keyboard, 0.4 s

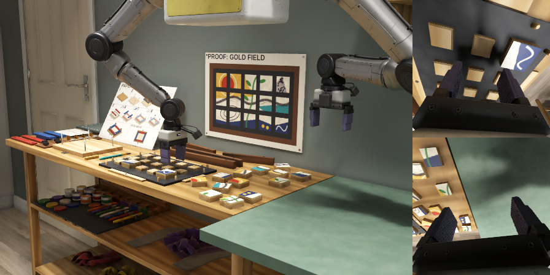R 373 228 1371, 0 100 0, 72 0 -69, 94. L -116 387 1589, 0 100 0, -65 -1 -76, 62. Base. Camera 446, 0 19 98, 100 0 0

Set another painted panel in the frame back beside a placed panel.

L> d88 f1 s39 q2
